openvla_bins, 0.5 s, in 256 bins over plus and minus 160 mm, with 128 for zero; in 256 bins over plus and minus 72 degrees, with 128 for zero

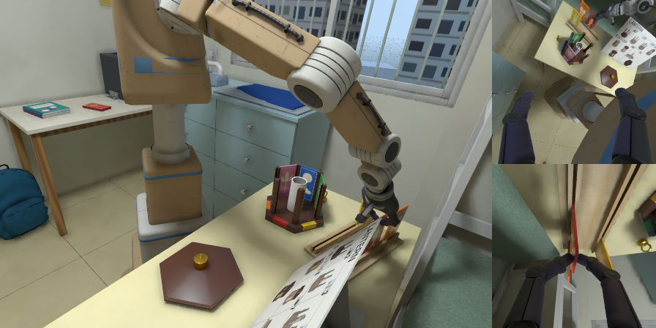R 369 154 777, 35 61 71, -60 -44 67, 1, tips 0 -8 146, 0 10 147. L -23 -414 975, 23 97 5, -21 10 -97, 126, tips 0 75 146, 0 -74 147. Base. Camera 597, 7 -89 -45

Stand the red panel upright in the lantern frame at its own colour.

131 90 109 128 128 128 0 128 146 116 128 102 109 128 128 128 128 128 128 255 128 128 128 128 128 128 128 128 128
